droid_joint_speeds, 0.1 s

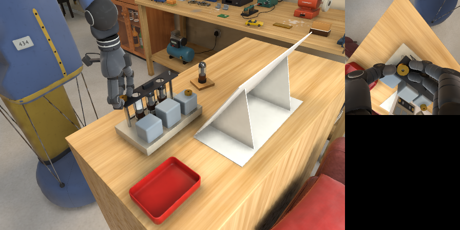R joints 125 25 -114 108 -72 27 50, 713 -64 152, 0 1 -100, -50 86 1, 27, tips 0 -26 159, 15 24 160, -15 24 160. Torso joints 505. Camera 1225 -464 593, -48 60 -63, 81 58 -7

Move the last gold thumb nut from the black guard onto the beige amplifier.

[-0.08, -0.02, 0.10, -0.01, -0.15, -0.07, 1.78, 0.82, 0.000, 0.000, 0.000, 0.000, 0.000, 0.000, 0.000, 0.000, 0.000, 0.005]
